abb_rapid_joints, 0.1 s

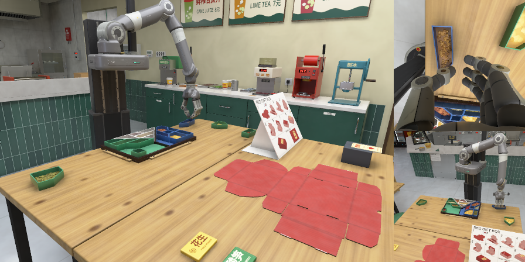R joints -103 61 -24 111 58 24 -7, 138 465 88, 3 1 -100, 87 49 3, 16, tips 0 -21 176, 30 18 178, 0 19 178, -30 19 178. Torso joints 976. Base. Camera 1491 -424 448, -79 55 -28, 56 83 2
MoveAbsJ [-102.5,60.5,-23.5,111.3,57.7,24.1,-7.0], vmax, fine, tool0;
g_MoveTo 15.9;
Set_thumb [0.0,-20.7,175.8];
Set_index [30.3,18.4,178.0];
Set_middle [0.0,18.6,178.1];
Set_ring [-30.3,18.5,178.2];
Set_torso [976.4];
Set_base [0.0,0.0,0.0];

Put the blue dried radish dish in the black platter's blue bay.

MoveAbsJ [-104.5,62.4,-21.5,106.9,51.4,23.2,2.6], vmax, fine, tool0;
g_MoveTo 16.3;
Set_thumb [0.0,-20.8,175.8];
Set_index [30.3,18.5,178.0];
Set_middle [0.0,19.0,178.0];
Set_ring [-30.3,19.0,178.1];
Set_torso [977.4];
